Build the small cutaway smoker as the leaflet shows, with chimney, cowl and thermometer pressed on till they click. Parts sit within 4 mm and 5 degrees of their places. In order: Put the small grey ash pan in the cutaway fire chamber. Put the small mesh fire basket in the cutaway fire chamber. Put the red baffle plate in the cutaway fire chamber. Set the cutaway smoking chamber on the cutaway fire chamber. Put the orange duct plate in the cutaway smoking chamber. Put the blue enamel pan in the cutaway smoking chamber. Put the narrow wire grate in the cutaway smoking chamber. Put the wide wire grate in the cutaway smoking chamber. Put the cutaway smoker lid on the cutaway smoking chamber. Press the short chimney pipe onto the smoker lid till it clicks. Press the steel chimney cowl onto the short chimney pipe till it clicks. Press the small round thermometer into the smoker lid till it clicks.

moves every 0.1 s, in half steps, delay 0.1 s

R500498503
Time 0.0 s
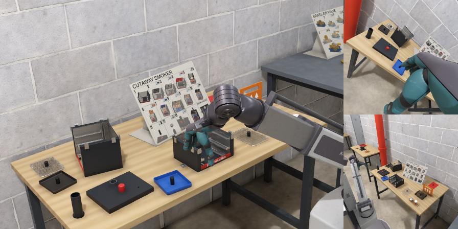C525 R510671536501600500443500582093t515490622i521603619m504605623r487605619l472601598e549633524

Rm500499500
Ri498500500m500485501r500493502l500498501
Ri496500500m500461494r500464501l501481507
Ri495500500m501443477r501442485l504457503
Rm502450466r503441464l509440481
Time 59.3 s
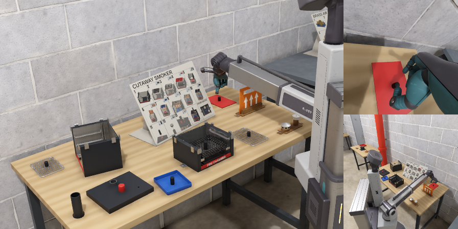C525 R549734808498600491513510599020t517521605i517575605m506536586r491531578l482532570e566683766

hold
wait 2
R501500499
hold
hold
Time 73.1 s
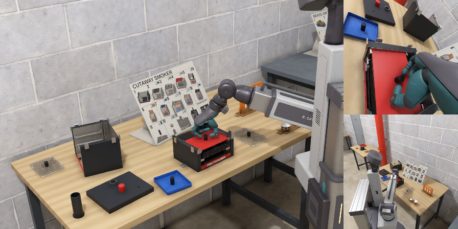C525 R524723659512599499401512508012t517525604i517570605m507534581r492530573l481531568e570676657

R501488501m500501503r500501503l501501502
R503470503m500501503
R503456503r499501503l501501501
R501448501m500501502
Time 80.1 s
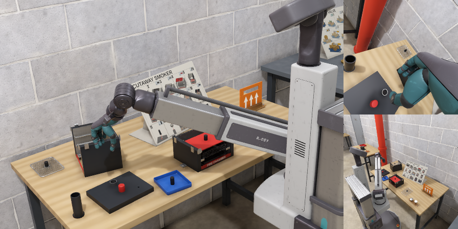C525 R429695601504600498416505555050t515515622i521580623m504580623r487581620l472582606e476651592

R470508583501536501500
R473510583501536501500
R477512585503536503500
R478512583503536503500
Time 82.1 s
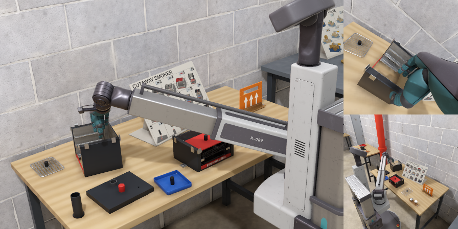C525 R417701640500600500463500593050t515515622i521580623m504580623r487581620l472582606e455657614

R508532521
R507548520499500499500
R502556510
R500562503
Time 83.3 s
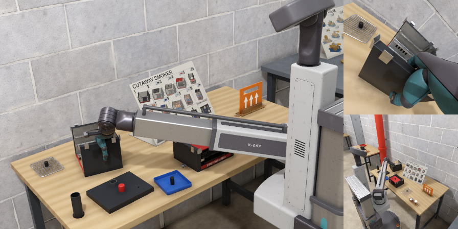C525 R418727643500600500463501593050t515515622i521580623m504580623r487581620l472582606e457680617

hold
Rt500502500i500497500m500497500r500496500l500497501
Rt500504500i500495500m500496500r500495500l500495501
Rm500496500r500495500l500495501
Ri500495500m500496500r500494500l500495501
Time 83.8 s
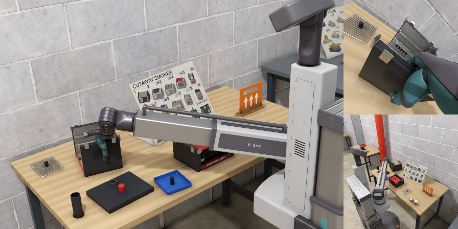C525 R418727643500600500463501593044t515517622i521576623m504577623r487577620l472578607e457680617

Rt500502500i500494500m500496500r500494500l500495501
Ri500494500m500496500r500494500l500495500
Rt499504500i500494500m500496500r500494500l500496500
Rt499504500i500494500m500496500r500494500l500496500
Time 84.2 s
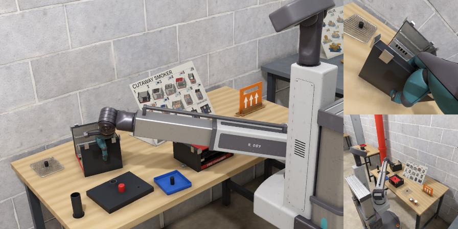C525 R418727643500600500463501593036t516520622i521569623m504572623r487570620l472572608e457680617

Rt500504500i500494499m500496500r500494500l500494500
Rt500504500i500494499m500496500r500494500l500494500
Rt500505500i500499500m500496500r500494500l500495500
Rt500505500i500502500m500496500r500494500l500495500
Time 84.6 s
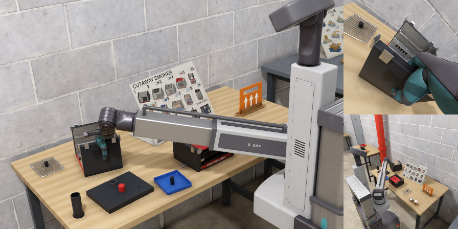C525 R418727643500600499463501593026t515525622i521563623m504567623r487562620l472565608e457680617

Rt500505500m500496500r500494500l501495500
Rt500499500m500496500r500494500l501500500
Rt500499500m500496501r500499499
Rm500496501
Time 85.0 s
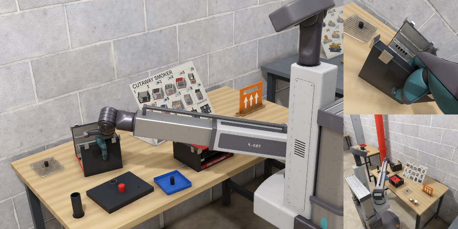C525 R418727643500600499462501593024t515525622i521566623m504562623r487557621l472564608e457680617

R500500500t500503500i500497500m499500500l500497500
Rt502525492i499485497m500494497r501498499l500494499
Rt506543477i499474491m501488493r501494498l500493499
Rt509553463i499468486m501483491r501491497l501494499
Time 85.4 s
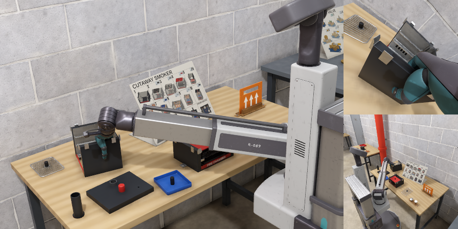C525 R418727643500600499462501593020t515527622i521562623m504561623r487557619l472562608e457680617

Ri498470487m501483491r501493497l501497499
Ri497475489r501497499
hold
Rm499482491r500496498l501499500
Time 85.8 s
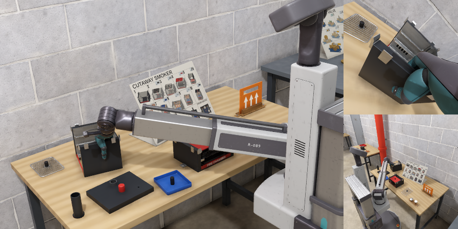C525 R418727643501600498462502593017t516528622i521558622m506561623r488555619l473561607e456679618

hold
Rt510551463
Rm504481491
hold
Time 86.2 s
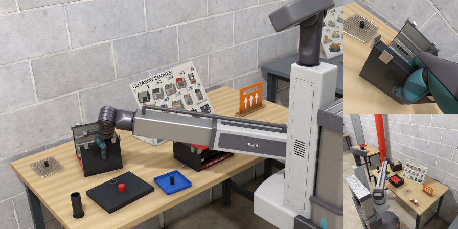C525 R418727643501600498462502592017t515528622i521559622m500562622r487555618l473561608e456679618

Rl500499500
hold
Rt507551464i498474489r501497499
hold
hold
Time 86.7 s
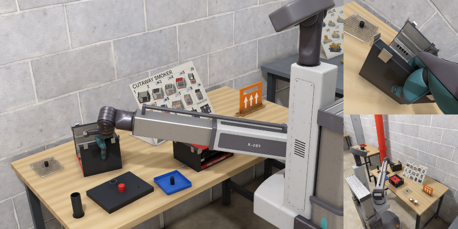C525 R418727643501600498462502593017t517529622i522560622m503561623r488555619l473561608e456679618

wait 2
R501492501
R501482501
R503462503
R503442503504498504500
R500432503506488503500t508550464
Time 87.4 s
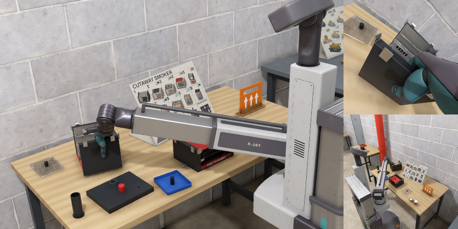C525 R418724643502600497462503593015t517528622i522562623m504555620r488556619l473562608e456677618

R496424504507476504500i497469487m501490494
R494438503507468504500t506551465i497467487m501491495
R494456500507464504500r500497499
R494470497507462504500t504551465
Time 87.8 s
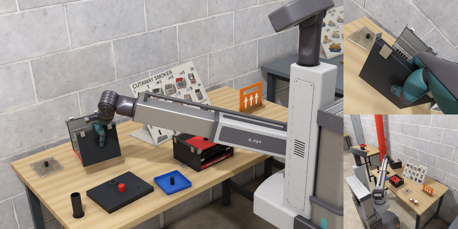C525 R417712643502600498447503585016t518529622i522565623m504554620r488556619l473561608e459667620

R498470496507462507500
R501468496507462507500
R503470494506462505500
R505470491506462505500
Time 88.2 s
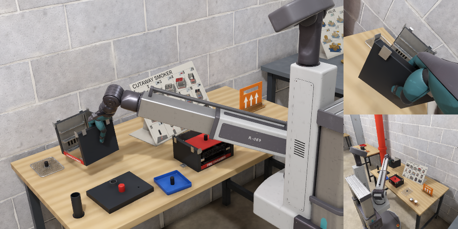C525 R416708642501600499425502567017t517528622i523565623m504555620r488556619l472561608e463663623

R507470490506462508500
R511470488506462508500
R514470488505462507500
R515470487505462507500
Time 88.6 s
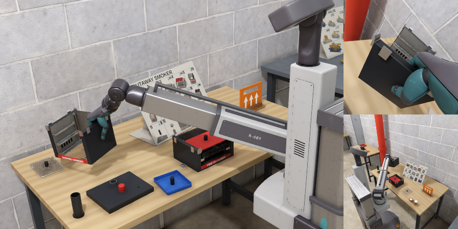C525 R417704639501600500410501544017t517528622i523565623m504555620r488556619l472562608e467660627

R516470485503462508500
R521470484503462508500
R523470483503462508500
R525470485500462508500
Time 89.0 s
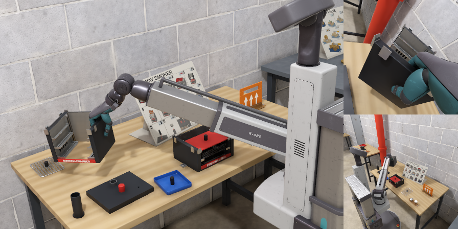C525 R421700636500600500401500517017t517528622i523565623m504554620r488556619l472562608e472657630

R528470485500462508500
R532470483500462508500
R535470483500462508500
R536470484499462507500
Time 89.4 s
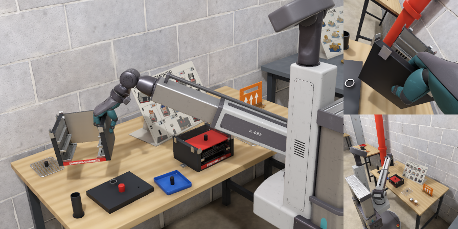C525 R426695632499600500401499489017t517528622i523565623m504554620r488556619l472562608e477653634

R538470486498462509500
R540470485496462507500
R545470487496462507500
R546472488496462507500
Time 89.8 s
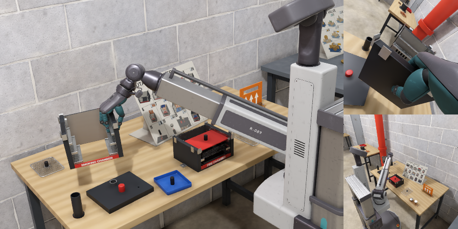C525 R434691629499600499407498463017t517528622i523565623m504554620r488556619l472562608e482650637

R548472489496464507500
R543474491496466507500
R539474493496470507500
R531480496495476506500
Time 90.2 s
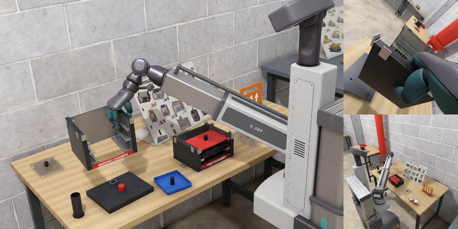C525 R443687626498600498420497440017t517528622i523565623m504554620r488556619l472562608e486647640

R524484498496484504500
R514486499496492504500
hold
hold
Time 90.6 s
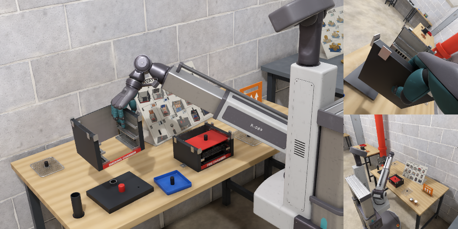C525 R447685626498600498426498432017t516528622i523565623m504554620r488556619l472562608e488645642

R501492501492500506500
R501492501492500509500
R501490501492500509500
hold
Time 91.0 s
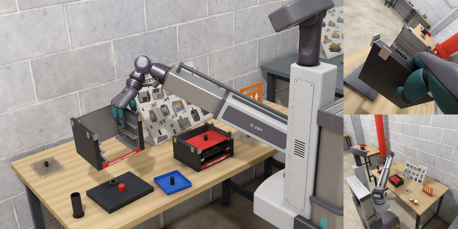C525 R447685626497600497426496433017t516528622i523565623m504554620r488556619l472562608e489646642

R503490503493500507500
hold
hold
hold
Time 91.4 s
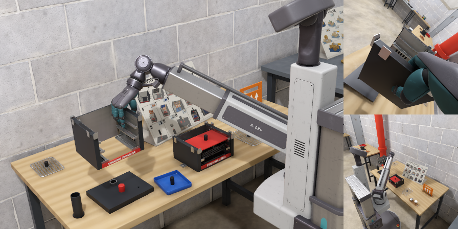C525 R447685626496600496426494433017t516528622i523565623m504554620r488556619l472562608e489646643

B499495500
B498487500
B496476500
B495466500
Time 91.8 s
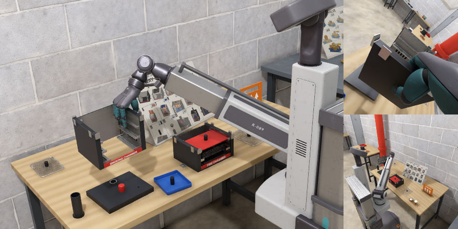C525 R450686627496600496426495433017t517528622i523565623m504554620r488556619l472562608e491646644

B494457500
R501490501 B493450500
B491443500
B490437500
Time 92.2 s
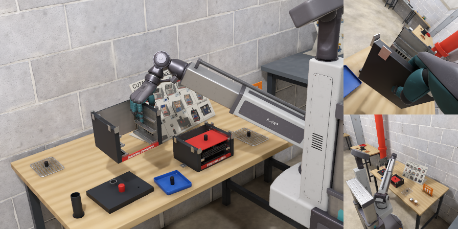C525 R466685637496600496426495433017t516528622i523565623m504554620r488556619l472562608e506646652

B490433500
B490431500
B489429500
B489429500
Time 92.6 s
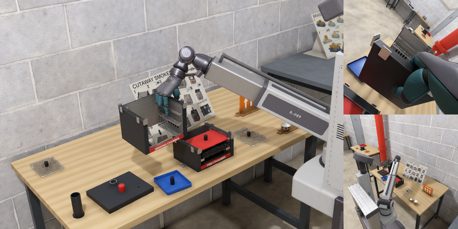C525 R491685650496600496426495433017t516528622i523565623m504554620r488556619l472562608e530646666

B489430500
B490433500
B491438500
B492444500
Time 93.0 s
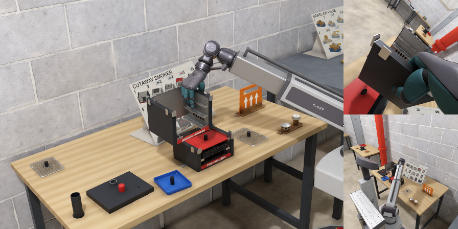C525 R516685665496600496426494433017t516528622i523565623m504554620r488556619l472562608e555646680

B493452500
B494460500
B495469500
B496478500
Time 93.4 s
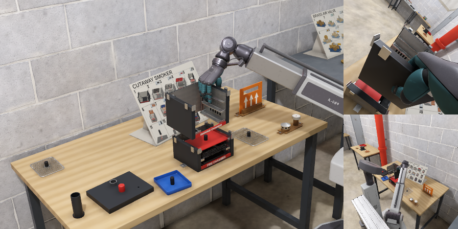C525 R532685674496600496426494433017t516528622i523565623m504554620r488556619l472562608e573646690

B498489500
hold
hold
hold
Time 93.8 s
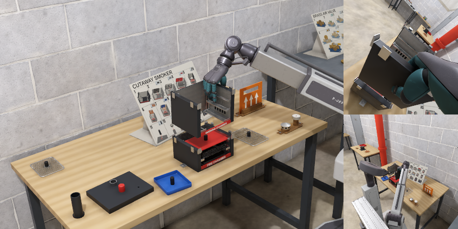C525 R536685676496600496426495433017t516528622i523565623m504554620r488556619l472562608e578646693

hold
hold
hold
R501494501
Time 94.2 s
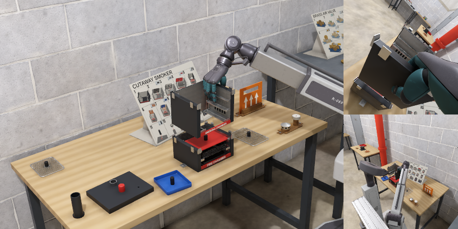C525 R536685676496600496426495433017t516528622i523565623m504554620r488556619l472562608e578646693

R501510501492502506500
R501528501489502503500
R501538501487502502500
R501536501487502502500
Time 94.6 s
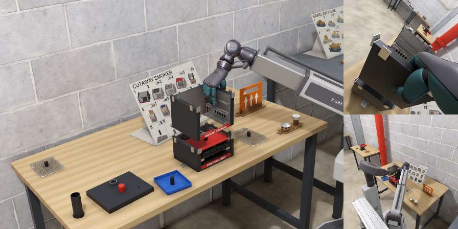C525 R536691676497600493426494434017t516528622i523565623m504554620r488556619l472562608e579650694

R501522501
R501508501
hold
hold
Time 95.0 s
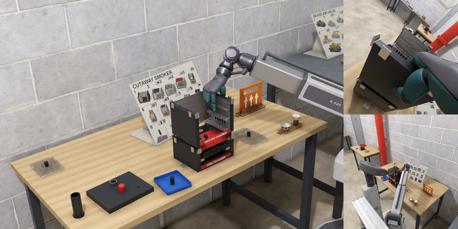C525 R536697676499600491425493434017t516528622i523565623m504554620r488556619l472561608e578656695

hold
hold
hold
R504488501
hold
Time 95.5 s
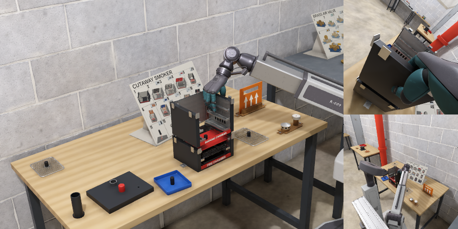C525 R536696675499600491425493434017t516528622i523565623m504554620r488556619l472561608e578657694

hold
hold
R501492501
R500496500495498506500
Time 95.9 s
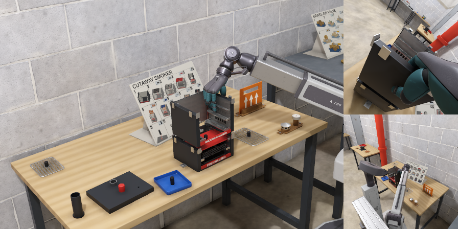C525 R536696675499600491425493434017t516528622i523565623m504554620r488556619l472561608e579656694

R500508500
R500516500
R501516501
R501510501
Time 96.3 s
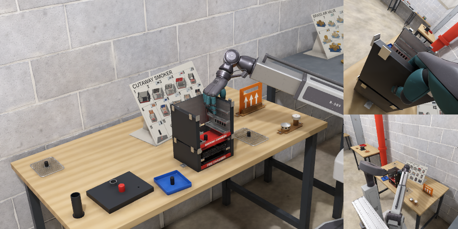C525 R536700675499600490425493434017t516528622i523565623m504554620r488556619l472561608e578659694

Rt508551465
R501496501
hold
Rt507551465
R503500500501500499500t504542477i497475492m501493497r500497499
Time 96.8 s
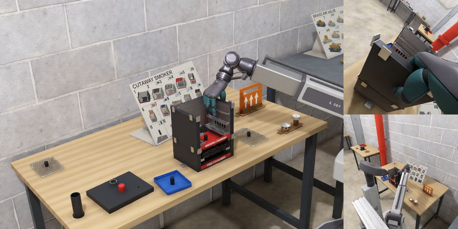C525 R536702675498599490425492434017t517528622i523564623m504554620r488556619l472561608e578661695

Rt501516495i499491498m500498499r500499500
Rt500499500i501500500m500501500r500501500l500501500
R501500501i503501500
Rt501500500i501501500m500501500r500502500l500502500
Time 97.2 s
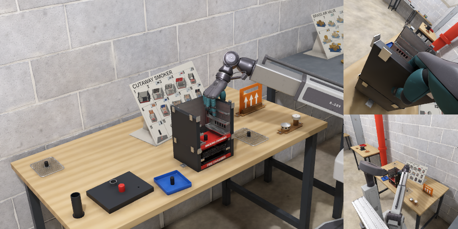C525 R536702675500600491425494434020t516525622i521566623m504555620r487557619l472562608e578661694

Rt501500499i501501500m500501500l500502500
Rt501499499i501503500m500503500r500503500l500503500
Rt501496499i501506500m500508501r500509500l500507500
Rt500495500i500508500m500512502r500510500l500509500
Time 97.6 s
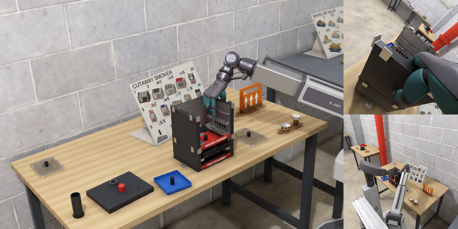C525 R536702675499600491425493434024t516524622i522568623m504558621r487560619l472565608e578661694

Rt499495500i499510500m500514502r500511500l501509500
Rt499494500i499510500m500514501r500513500l501510499
Rt499495500i499508499m500511500r500512500l500510499
Ri499504500m500507500
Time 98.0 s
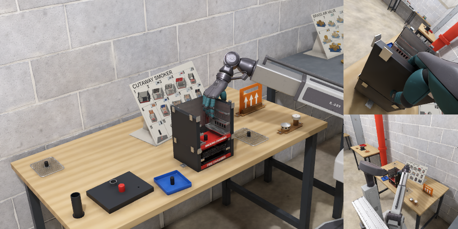C525 R536702675499600490425493434045t516517622i522580623m504575623r487575619l473577607e578661694

Ri499500500
R500496503i500498500
R500480503
R501460501
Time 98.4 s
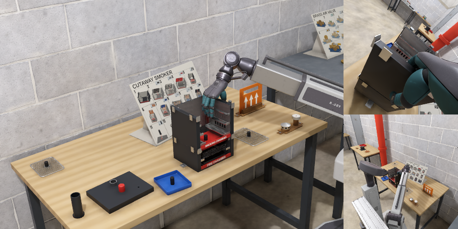C525 R536701675499600490425493434050t515515622i521581623m504580623r487580619l472582606e578661694

R501430501
R502408504
R502392510499502501500
R504396520500506500500
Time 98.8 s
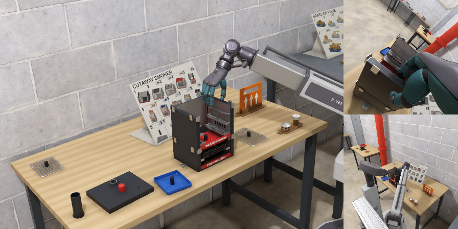C525 R536686675499600491425493434050t515515622i521580623m504580623r487580619l472582606e578650694

R508424551500516500500
R515458584500528500500
R522484604501536501500
R525496609501540501500
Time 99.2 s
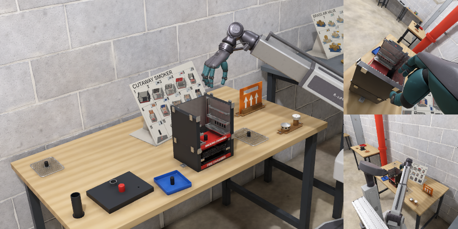C525 R538672687497600491417493445050t515515622i521580623m504580623r487580619l472582606e581636701

R529502611501540501500
R533502609503538500500
R539502606503538500500
R541506606503540500500
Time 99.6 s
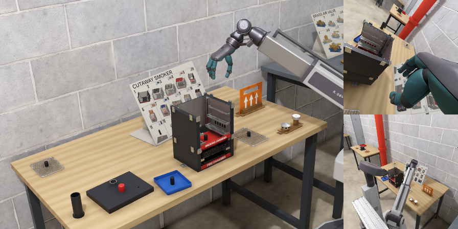C525 R544672709494600493405493470050t515515622i521580623m504580623r487580619l472582606e591636713

R547512606503540500500
R550518605503538500500
R554526601503538500500
R555534597501538499500
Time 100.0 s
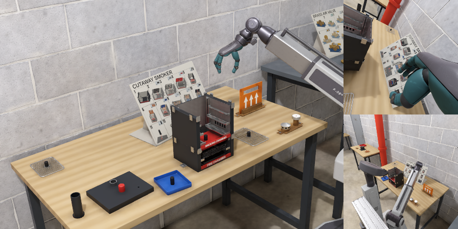C525 R554675731493600496400493498050t515515622i521580623m504580623r487580619l472582606e602638723

R559542592501536499500
R562546589504536498500
R563550585504536498500
R566552582503536497500
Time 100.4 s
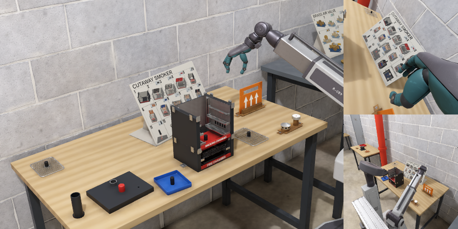C525 R567683749493600499403493524050t515515622i521580623m504580623r487580619l472582606e614645731

R569552579501534499500
R570552575501534499500
R573554572503534497500
R569550566503532497500
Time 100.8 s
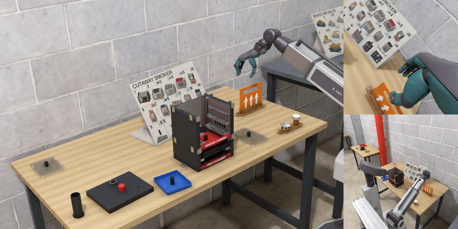C525 R581694765494600501412494547050t515515622i521580623m504580623r487580619l472582606e625654737

R558540553501526499500
R544528538501520499500
R526518521
R509508508501504499500
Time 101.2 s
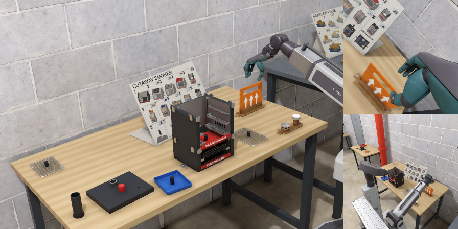C525 R592701775495600503421494561050t515515622i521580623m504580623r487580619l472582606e633661741

hold
hold
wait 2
R499502501
hold
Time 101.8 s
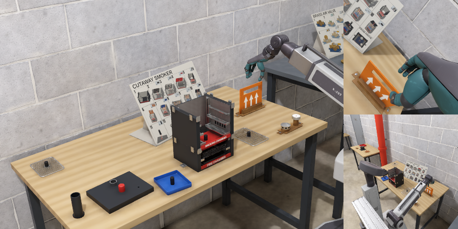C525 R592701775495600503422494562050t515515622i521580623m504580623r487580619l472582606e634662741

R499502501
hold
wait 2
R491510495500498500500t500502500i500495500m500497500r500497500l500497501
R483522489t500504500i500494500m500495500r500495500l500495501
